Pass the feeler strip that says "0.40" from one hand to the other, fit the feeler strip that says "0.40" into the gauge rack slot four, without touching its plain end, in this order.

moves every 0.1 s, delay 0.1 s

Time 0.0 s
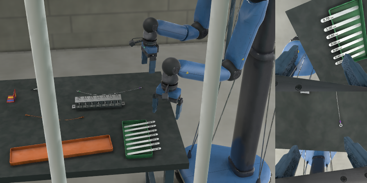C533 R511774714496600497467501594094e579740755 L528774615495600498409496542094e600739650

hold
B502504499
B509516498
B517529496
B522539494
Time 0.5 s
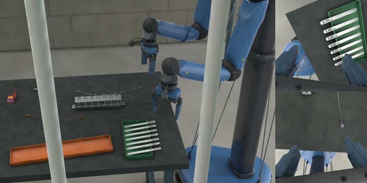C533 R511773713496600497467502594094e578740752 L527773613495600497409496542094e599739647

B524543493
B523541494
B519533495
B511519497
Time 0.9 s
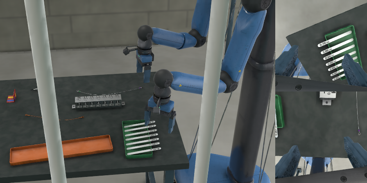C533 R504774690496600498469501595094e573740733 L518775590495600499410496544094e592739627

hold
hold
hold
hold
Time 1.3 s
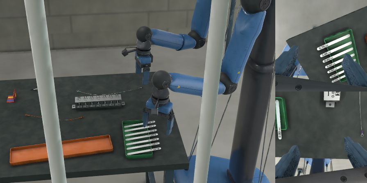C533 R503774689496600497469501595094e572740728 L517774589495600498410496544094e590739622

hold
hold
hold
hold
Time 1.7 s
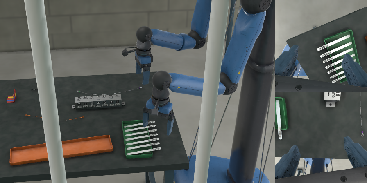C533 R503774689496600498469501595094e572740729 L517774588495600498410496544094e590739622

hold
hold
R500500500500500500460 L500503509499505501460
R500500498500500500460 L499508519499512503460
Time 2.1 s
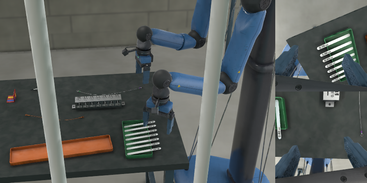C533 R503774690496600497469502595094e572740728 L518773590494600498411496545094e590739622

R500500498500500500460 L499511530499518505460
R500499500500500500460 L500512540497522506500
R500499501500500500460 L500513546496525507500
R501500502500500500460 L500514549496526507460
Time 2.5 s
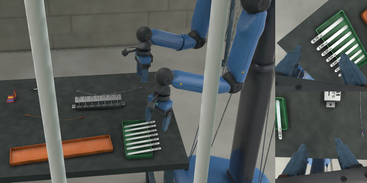C533 R503774689496600497469501595051e572740728 L517779604487599497428493569073e598740628

R501500501500500500466 L500515549495527507460
L499516547495527507468
L499516546494526507500
L499517545493525506500
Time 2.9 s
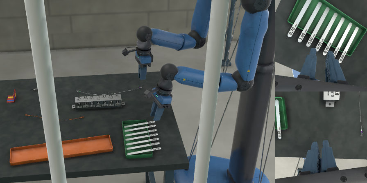C533 R503774690496600497469501595010e572740729 L517786626475597496463494593019e609741631

L496522538494521505500
L493527527496515504500
L492525513
L493519503500502501500
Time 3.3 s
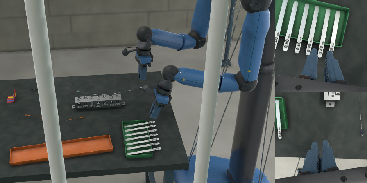C533 R503774689496600497469501595010e572740728 L515794640468595496489501599019e613741631

L496510500
hold
L500500500
hold
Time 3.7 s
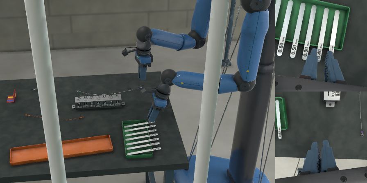C533 R503774689496600497469501595010e572740728 L513800641468595496490501600019e611741631

L500501500
L497507499501500500500
L494514497
L494516497
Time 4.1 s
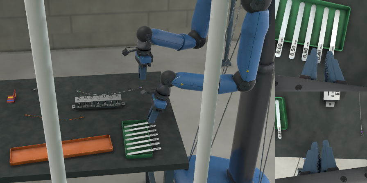C533 R503774689496600497469501595010e572740728 L512802640468595497490500600019e611741631

L495515498
L496513499
L497510500
L498505500
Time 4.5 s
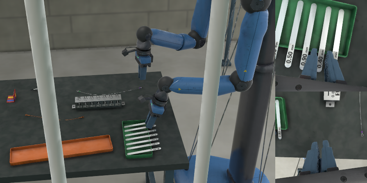C533 R503774689496600497469501595010e572740728 L510809640468595497490500600019e608741632

hold
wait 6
L500499499500500500497
hold
L500500500
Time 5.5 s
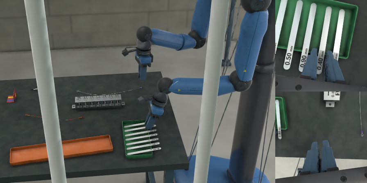C533 R503774689496600497469501595010e572740728 L510809639468595497490500600019e607741632

hold
L500500500500500500497
hold
L500499500500500500497
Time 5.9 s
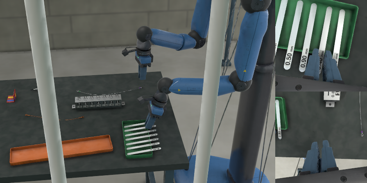C533 R503774689496600497469501595010e572740728 L510809639468595497490500600013e607741632

hold
hold
hold
R498496498498500501500 L501494500
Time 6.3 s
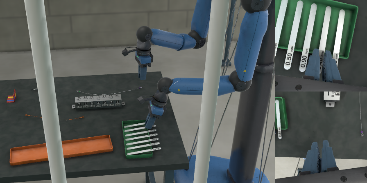C533 R503774689496600497469501595010e572740728 L510809639468595497490500600012e607741632

R496490495495501502500 L502484500
R494483492492503503500 L502471501502498500500
R491477488490504503500 L500459503504495499500
R489471485487504503500 L496456506510487497500
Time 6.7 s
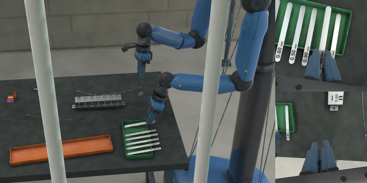C533 R501768687492599488472509596010e571740729 L510800640468595498488498599012e608741632

R488467484485505502500 L488461510518477495500
R487466483485505501500 L482466513522470493500
R486465483485505500500 L481469514523468491500
R486464482485505500500 L481471514523468489500
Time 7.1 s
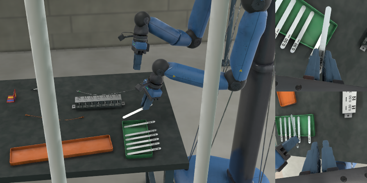C533 R497755680489595470478527594010e566739727 L506785643472595511459478588012e601741632

R487464482485505499500 L482471514522469487500
R489470481487503496500 L482470513521469485500
R491483478492501493500 L482470513521469484500
R493500478496500493500 L482471513520470483500
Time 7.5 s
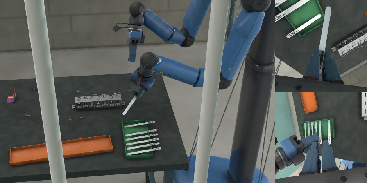C533 R490740671490586450486548586010e558736725 L496770650481592534415467541012e586738631

R496515481499500496500 L483472513518472481500
R499519487501499498500 L486476510514477483500
R500515492 L490482508510484488500
R500509495 L495489505507490493500
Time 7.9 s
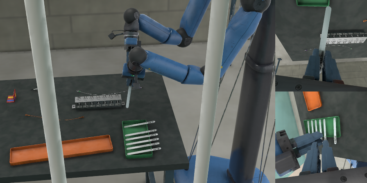C533 R489745663496586450488550586010e554734722 L489759655487586550401486499012e574734630

L499495502
hold
L500500500500500500500
hold
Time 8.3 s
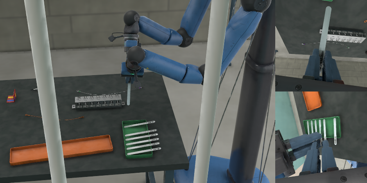C533 R489747662496586449488550586010e555734722 L489757656487584553401490492012e572733629

hold
hold
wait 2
R501503497
R501506495500501500500
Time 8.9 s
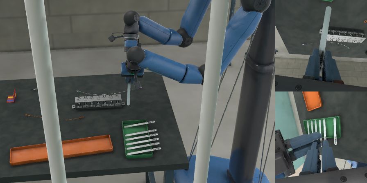C533 R489747662496586449488550586010e555734722 L489757656488584553401490492012e572733629

R500507495
R500507496
R500506497
R500506497
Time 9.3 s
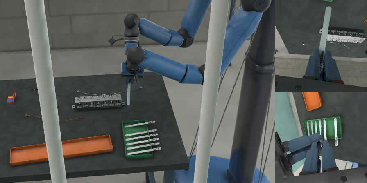C533 R489750660495586449489550586010e556735722 L489757656488584553401490492012e572733629

hold
hold
hold
R500500500500500500490
hold
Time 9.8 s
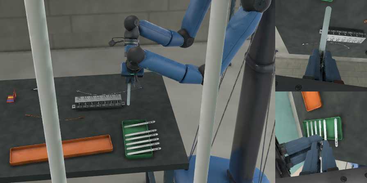C533 R489752660495586449489550586010e556735722 L489757656488584553401490492012e572733629

hold
R500499500
hold
hold
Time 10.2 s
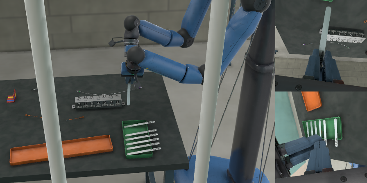C533 R489752660495586450489550586000e556735722 L489757656488584553401490492012e572733629

hold
hold
L500500500500500500514
hold
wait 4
